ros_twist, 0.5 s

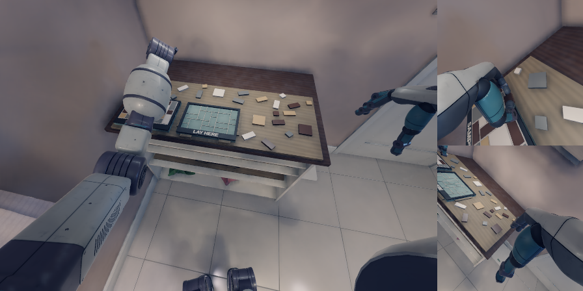R 426 -506 245, 0 0 -100, 100 0 0, 119, tips 21 -14 152, 30 130 154, 6 130 155. L 925 192 63, 1 1 -100, -49 -87 -1, 10, tips 24 -35 134, 26 -77 135, 9 -55 82. Base. Camera 200 -11 615, 54 -9 -84, -16 -99 0

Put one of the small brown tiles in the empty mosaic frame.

right_twist: {linear: {x: 0.000, y: 0.000, z: 0.000}, angular: {x: 0.00, y: 0.00, z: 0.00}}
right_gripper: {position: 0.119}
right_thumb: {thumb_x: 0.000, thumb_y: 0.000, thumb_z: 0.000}
right_index: {index_x: 0.000, index_y: 0.000, index_z: 0.000}
right_middle: {middle_x: 0.000, middle_y: 0.000, middle_z: 0.000}
left_twist: {linear: {x: -0.151, y: -0.118, z: 0.002}, angular: {x: 0.00, y: 0.02, z: -1.09}}
left_gripper: {position: 0.000}
left_thumb: {thumb_x: 0.000, thumb_y: 0.000, thumb_z: 0.000}
left_index: {index_x: 0.000, index_y: 0.000, index_z: 0.000}
left_middle: {middle_x: 0.000, middle_y: -0.002, middle_z: -0.003}
cmd_vel: {linear: {x: 0.000, y: 0.000}, angular: {z: 0.000}}
